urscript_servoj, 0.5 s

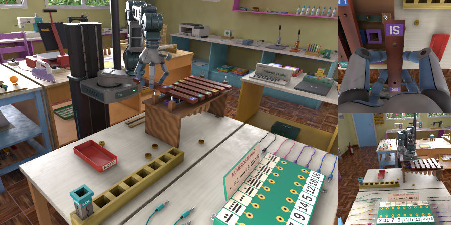R joints -28 58 3 100 1 78 104, 496 -93 293, 0 -1 -100, -72 -70 0, 52, tips 0 -36 156, 35 0 157, 0 36 156, -36 0 156. Torso joints 568. Base. Camera 1201 -846 642, -56 71 -44, 77 64 5
servoj([-0.4905, 1.0141, 0.0478, 1.7372, 0.0238, 1.3552, 1.8220])
rq_move(172)
set_thumb([0.000, -0.036, 0.156])
set_index([0.035, 0.000, 0.157])
set_middle([0.000, 0.036, 0.156])
set_ring([-0.036, 0.000, 0.156])
set_torso([0.568])
set_base([0.000, 0.000, 0.0000])

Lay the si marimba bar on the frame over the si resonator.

servoj([-0.5786, 0.8855, 0.2094, 1.6608, 0.0056, 1.2709, 2.0563])
rq_move(195)
set_thumb([0.000, -0.008, 0.144])
set_index([-0.007, 0.001, 0.134])
set_middle([-0.001, -0.004, 0.134])
set_ring([0.004, 0.001, 0.134])
set_base([0.000, 0.000, 0.0001])
